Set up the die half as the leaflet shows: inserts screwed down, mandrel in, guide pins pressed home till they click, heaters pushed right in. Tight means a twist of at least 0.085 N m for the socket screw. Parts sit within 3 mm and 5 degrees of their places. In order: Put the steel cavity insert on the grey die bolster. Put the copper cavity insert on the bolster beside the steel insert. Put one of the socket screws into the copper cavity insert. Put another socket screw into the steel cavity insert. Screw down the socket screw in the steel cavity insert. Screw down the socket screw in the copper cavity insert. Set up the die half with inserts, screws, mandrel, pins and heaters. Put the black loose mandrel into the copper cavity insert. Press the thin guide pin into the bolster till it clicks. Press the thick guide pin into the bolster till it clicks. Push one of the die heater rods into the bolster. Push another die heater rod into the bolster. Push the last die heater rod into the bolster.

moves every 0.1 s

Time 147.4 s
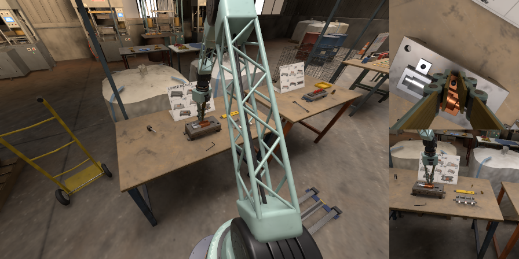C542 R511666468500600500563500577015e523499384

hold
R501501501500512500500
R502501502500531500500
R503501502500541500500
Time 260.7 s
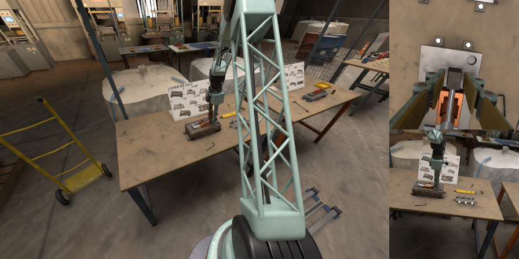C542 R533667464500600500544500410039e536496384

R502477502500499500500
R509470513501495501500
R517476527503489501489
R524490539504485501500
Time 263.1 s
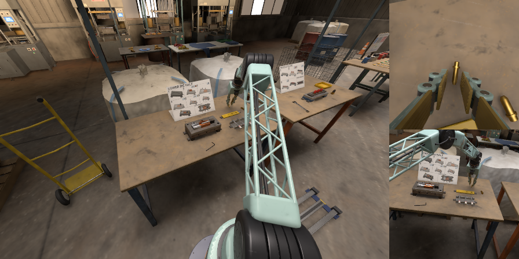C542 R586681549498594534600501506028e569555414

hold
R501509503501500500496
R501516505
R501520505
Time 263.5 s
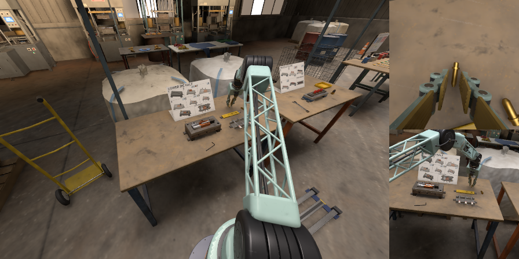C542 R586685550498594534600501506024e569557415

R500515504
R500508502
R500504501
hold
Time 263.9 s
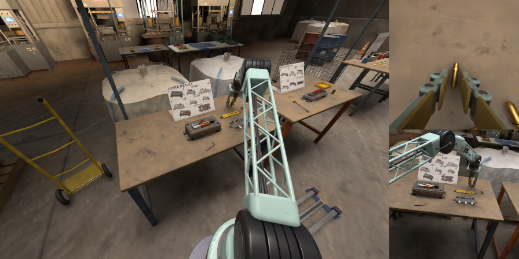C542 R586688551498594535600500506024e569561416

hold
R500501500500500500476
hold
hold
hold
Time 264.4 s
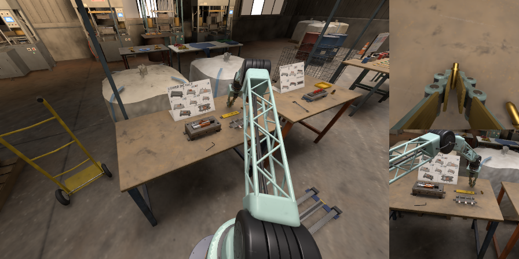C542 R586688551498594535600500506011e569561416

hold
hold
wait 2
R498490498499499499500
R494480495497497498500
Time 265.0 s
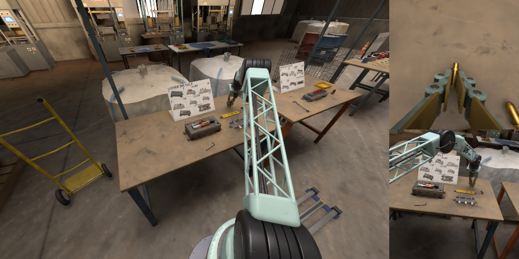C542 R585686551498594534600500507011e569560415

R482475484493492495500
R471481473488487493500
R462486466484483490500
R459486464482482489500
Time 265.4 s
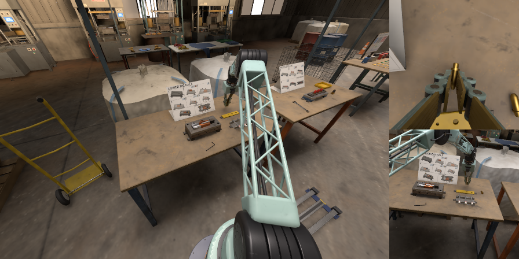C542 R573678540503598520596492527011e561551414

R458488462482482488500
R458489462482482487500
R458487463483482486500
R458488463482482486500
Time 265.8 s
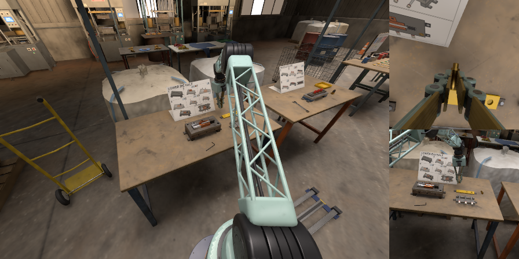C542 R556674524517598502583484554011e544546413

R458489462483482485500
R458488463484483485500
R458487464485483484500
R458487463485483484500
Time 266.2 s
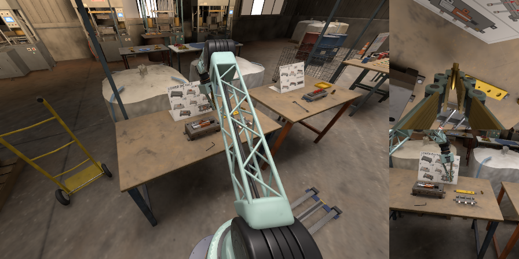C542 R539669508538592490563482576011e524542411

R458488463486483483500
R459487464487484482500
R458487464488484482500
R458487463489483482500
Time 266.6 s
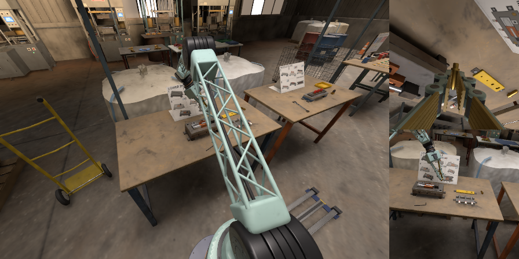C542 R522664493561579489538484591011e502538405

R458487463490483482500
R458487464491484481500
R458487464491485481500
R457487464492485481500
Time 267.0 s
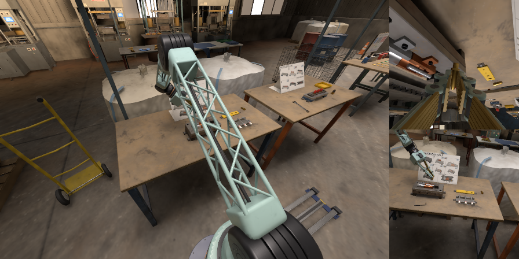C542 R505658478580560499510488599011e481535396

R458487464493484481500
R458487464495484480500
R458488465496485481500
R460491467497486482500
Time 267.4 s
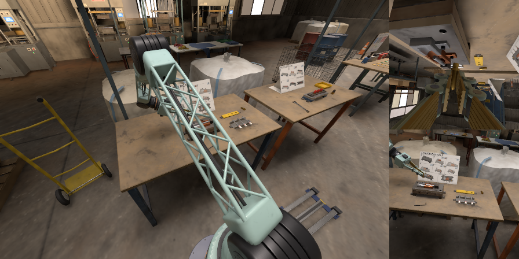C542 R488653463591538517484495599011e460534384

R469500473497489485500
R478509481498492489500
R487519490499496494500
R493523495500499497500
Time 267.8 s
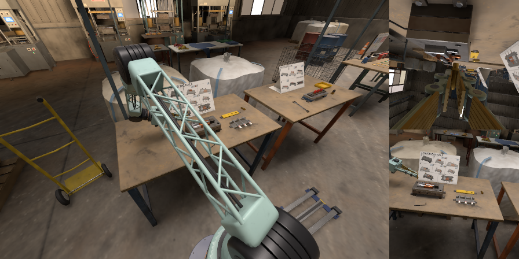C542 R480658456593526526473500596011e447540378

R498522499
R500518500
R500510500
hold
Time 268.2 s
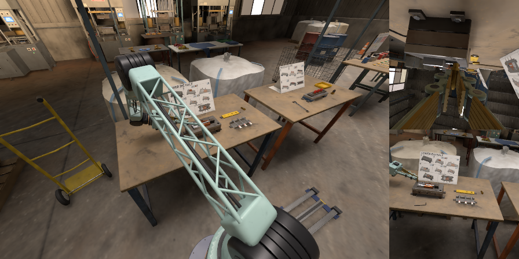C542 R480664456593526526473500596011e445547380

hold
hold
R500501500
R500502500500500499500
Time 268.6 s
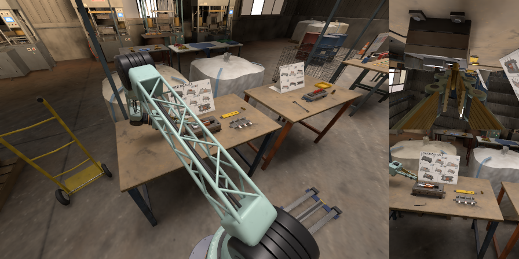C542 R480665456593526526473500596011e445547380

R500504500500500498500
R500505500
R500506500
R500505500500500499500
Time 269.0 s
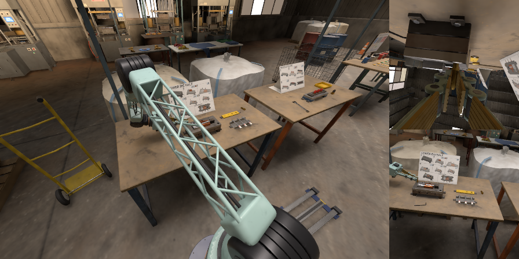C542 R480667456593524526473500596011e444550380

R500505500
R500506500
R500507500
R501507500
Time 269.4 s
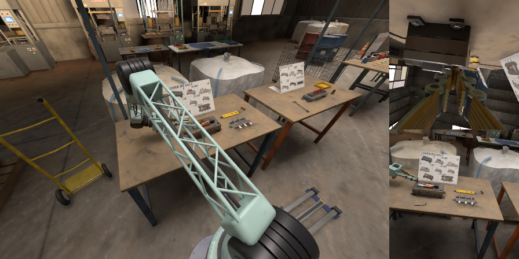C542 R480668456594523526473500596011e444552381

R501508500
R502510500
R502510500
hold
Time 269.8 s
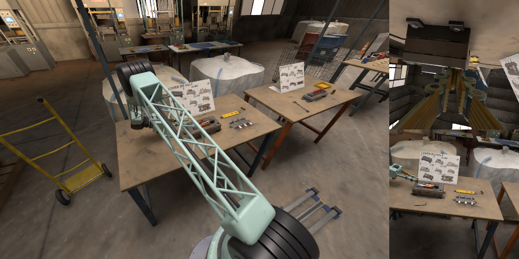C542 R480669456594522526473500596011e443554382

R500500500499500502500
hold
R500500500500500501500
hold
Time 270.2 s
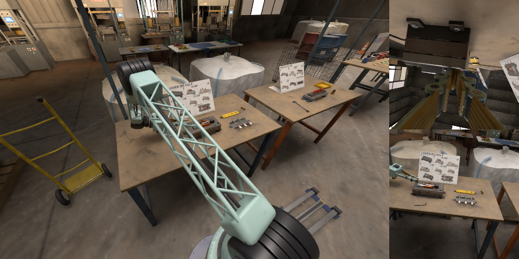C542 R480669456594523526473500596011e444553381

hold
hold
R500500500499500501514
hold
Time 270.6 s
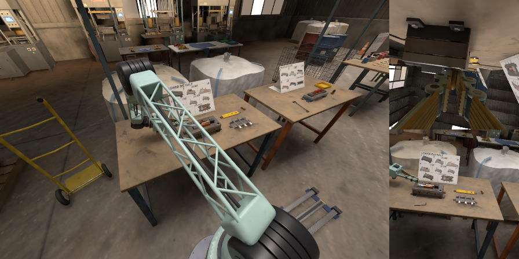C542 R480669456594524526473501596012e444553381

R500500500500500501500
hold
hold
hold
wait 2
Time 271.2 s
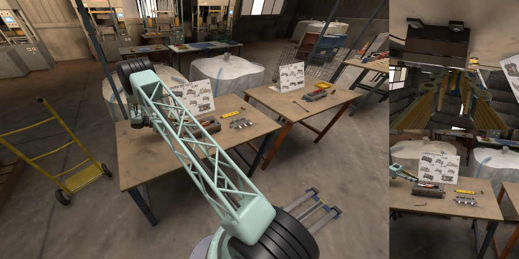C542 R480669456593524526473500596025e444552381

R492493498
R485484496502501502509
R482479494509506507500
R485480496516512513500
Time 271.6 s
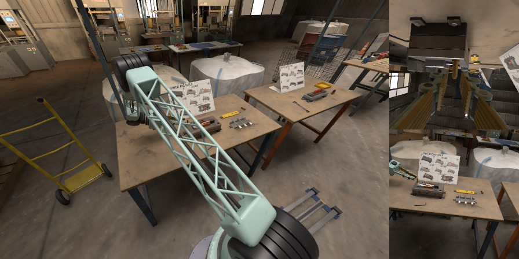C542 R474663454593528524478490597031e443548378

R491486498521516517500
R497491499523519518500
R500495500523520517500
R501496500523522517500
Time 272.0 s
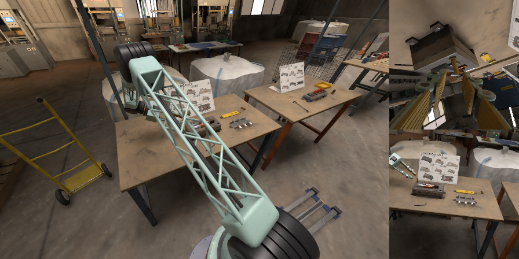C542 R473659453589544512510457590034e448539378

R501495500523523516500
R500495500522523515500
R500496500522524514500
R500495500521524514500
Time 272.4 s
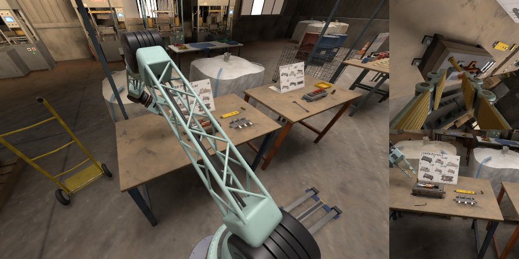C542 R473657453580560501547437561034e456531379

R500495500521525513500
R500495500520526513500
R500496500520527512500
R500495500519528512500
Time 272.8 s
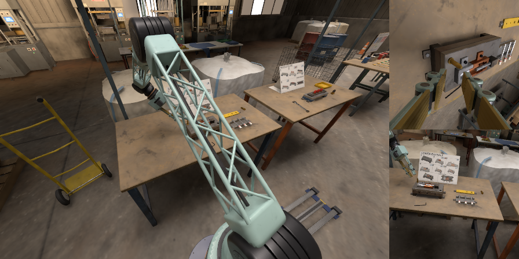C542 R473655453567574493573434518034e465522380

R500495500518528511500
R500495500517529511500
R500495500517529510500
R500495500516529510500
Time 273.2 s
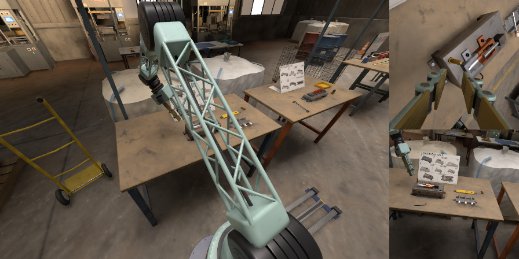C542 R472653453553584489579447469034e474514379

R500495500515530510500
R500495500515531509500
R500496500514531509500
R499495500513531509500
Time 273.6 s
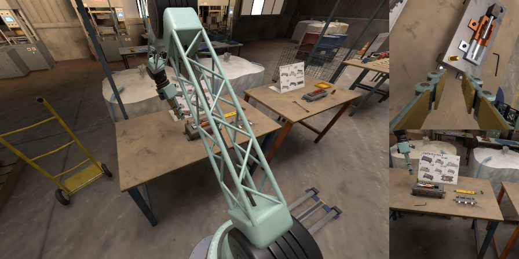C542 R472652453537592488560467428034e483506378

R500495500512531509500
R500495501511532509500
R500495500511532509500
R500495500510532509500
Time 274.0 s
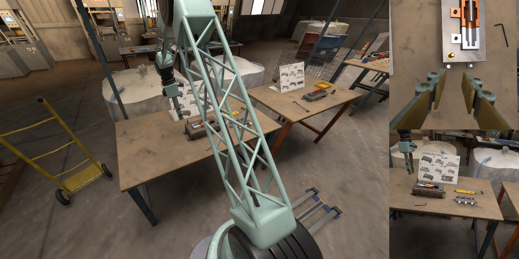C542 R472650453521597491522486404034e491498374

R500495500509532509500
R500495501509533509500
R500496500508531509500
R500495500507528509500
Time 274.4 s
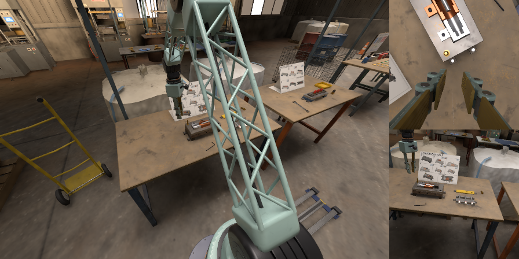C542 R472648454506600497477499403034e499491371

R500498500504522507500
R500499500503515505500
R500500500501508503500
hold
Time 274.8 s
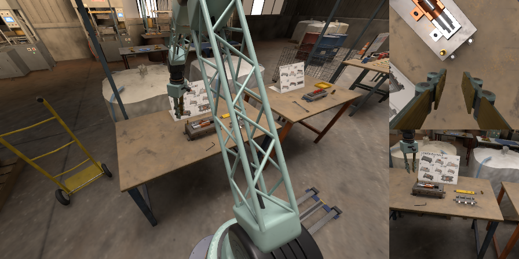C542 R472647454500600500458500409034e503487368

hold
hold
hold
B500496500
B500489500
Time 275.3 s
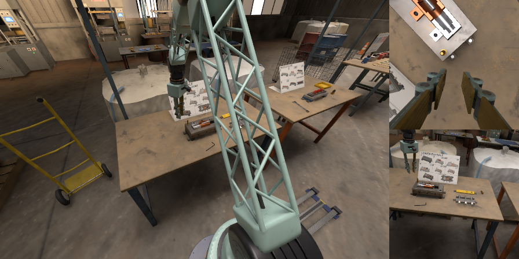C542 R472647454500600500458500409034e503487368

B500480500
B500472500
B500465500
B500458500
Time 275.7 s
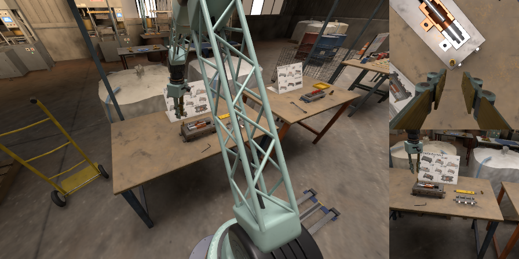C542 R472647454500600500459500409034e503487368

B500452500
B500446500
B500441499
B500437499
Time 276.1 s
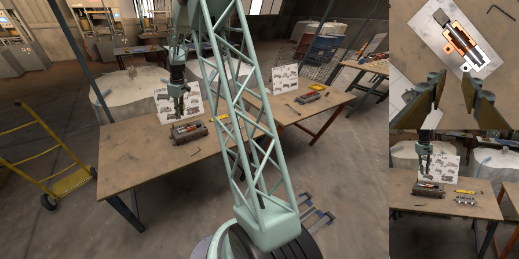C542 R472647453500600500459500409034e503487368

B500435500
B501432500
B501431500
B500430499
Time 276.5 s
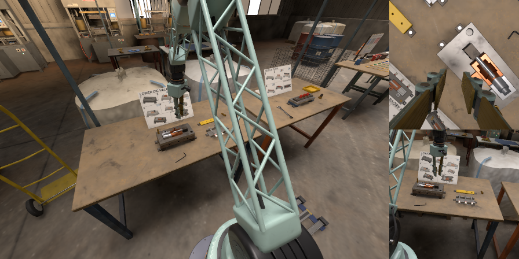C542 R472648453500600500459500409034e503487368

R500500499 B500431499
B500433500
B500435500
B500439500
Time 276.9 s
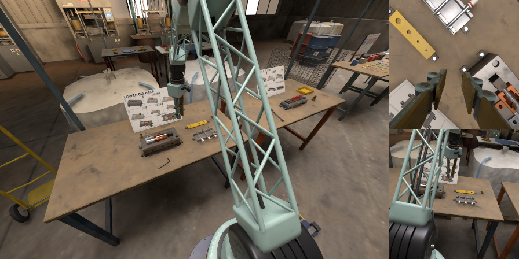C542 R472648453499600500459500409034e503487368

B501443500
B501449500
B500455500
B500461499
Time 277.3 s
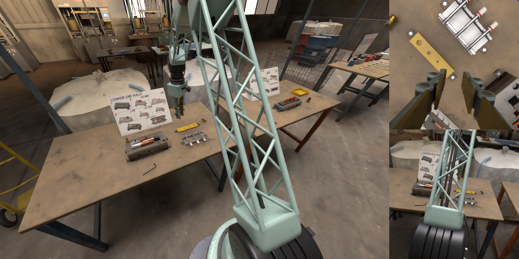C542 R472648453499600500459499409034e503487368

B500468500
B500476500
B500484500
B500492500
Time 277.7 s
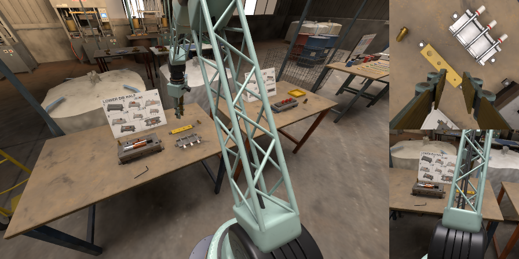C542 R472648453499600500459499409034e503487368

hold
hold
hold
hold
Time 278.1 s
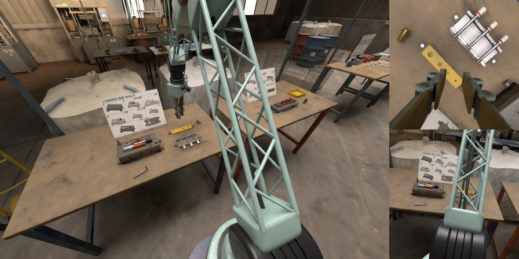C542 R472648453500600500459500409034e503487368

hold
R507505508498503499500
R514510517496507497500
R521519527495510496500
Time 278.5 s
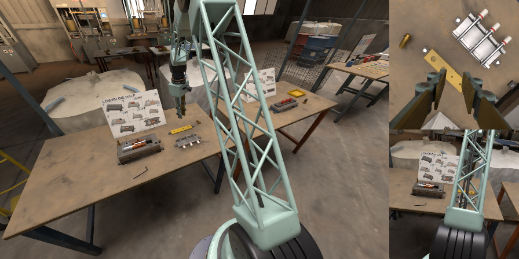C542 R476650458502600496453498412034e503490372

R526523531494513495500
R529526535494514494500
R530528537494515493500
R530527536494515492500
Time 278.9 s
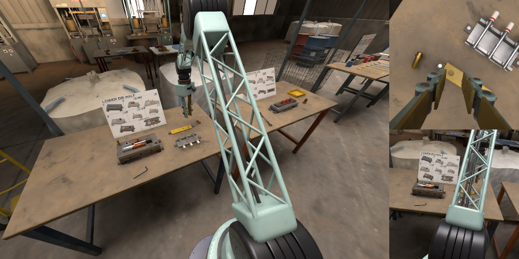C542 R487660472508598485435494424034e506508388

R530527536495515491500
R530527536495515491500
R528527534496515491500
R525529529497513492500
